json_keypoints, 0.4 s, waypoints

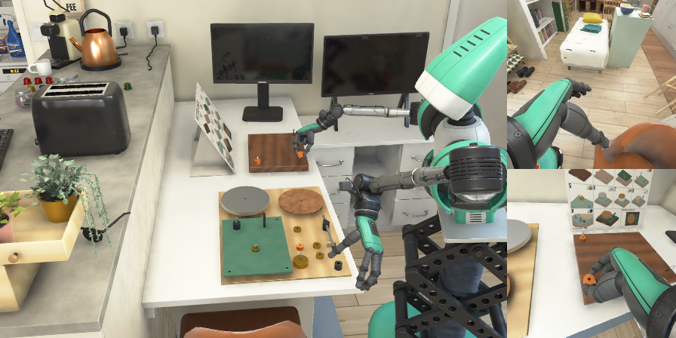R 563 -425 89, 14 44 -89, 95 -30 0, 8, tips 15 31 124, 15 64 125, 6 45 63, -10 43 56, -22 41 51. L 347 412 215, 50 35 -79, 65 -76 7, 96, tips 15 12 123, 21 -106 124, 4 -106 125, -13 -107 122, -28 -104 102. Base. Camera 359 1374 1034, 19 -85 -49, -98 -21 -2
{"right": {"points": [546.4, -477.0, 195.5, 549.3, -420.2, 88.8, 576.4, -428.8, 88.8], "thumb": [15.3, 31.0, 124.0], "index": [15.2, 63.8, 124.7], "middle": [6.3, 45.1, 62.9], "ring": [-10.0, 43.2, 55.8], "little": [-22.1, 41.5, 50.6]}, "left": {"points": [286.7, 369.5, 310.0, 384.3, 367.9, 219.3, 309.4, 456.1, 211.3], "thumb": [15.0, 12.0, 123.1], "index": [21.1, -105.6, 124.2], "middle": [4.0, -106.2, 125.3], "ring": [-12.6, -106.9, 121.5], "little": [-28.1, -104.4, 102.2]}, "base": [0.0, 0.0, 0.000]}

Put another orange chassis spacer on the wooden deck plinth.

{"right": {"points": [552.2, -493.8, 195.9, 557.8, -439.0, 88.8, 577.0, -444.7, 88.8], "thumb": [16.5, 46.5, 119.1], "index": [17.5, 49.1, 119.9], "middle": [6.2, 45.2, 62.8], "ring": [-10.1, 43.4, 55.7], "little": [-21.8, 41.5, 50.6]}, "left": {"points": [286.8, 369.7, 310.0, 384.4, 368.1, 219.2, 309.4, 456.3, 211.2]}}
